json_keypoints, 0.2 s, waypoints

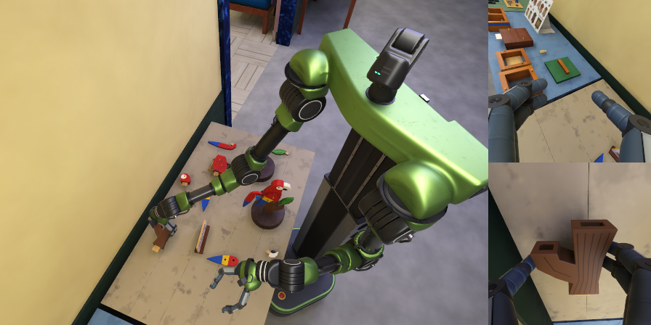R 669 -273 59, 12 12 -99, -72 69 0, 81, tips 0 -50 145, 12 50 147, -12 47 147. L 527 172 397, 86 10 -50, 19 -97 13, 59, tips 0 39 145, 12 -38 147, -12 -38 147. Base. Camera 553 353 1366, -25 -52 -82, -92 40 2
{"right": {"points": [654.7, -287.2, 177.8, 705.2, -308.2, 59.6, 632.2, -237.8, 59.3], "thumb": [0.0, -49.8, 145.4], "index": [11.5, 50.4, 146.5], "middle": [-11.5, 47.0, 146.6]}, "left": {"points": [423.5, 159.5, 456.5, 534.3, 133.1, 401.8, 519.1, 210.3, 391.4], "thumb": [0.0, 38.8, 145.2], "index": [11.5, -37.5, 146.5], "middle": [-11.5, -37.8, 146.7]}, "base": [0.0, 0.0, 0.000]}

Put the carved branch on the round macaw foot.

{"right": {"points": [662.2, -277.5, 219.8, 714.3, -294.0, 104.6, 649.1, -237.5, 99.4], "thumb": [0.0, -37.8, 145.4], "index": [11.5, 40.7, 146.6], "middle": [-11.5, 35.7, 146.5]}, "left": {"points": [423.4, 159.7, 456.5, 534.2, 133.4, 401.8, 519.1, 210.4, 391.4], "thumb": [0.0, 39.1, 145.1], "index": [11.5, -37.4, 146.6], "middle": [-11.5, -38.1, 146.8]}}
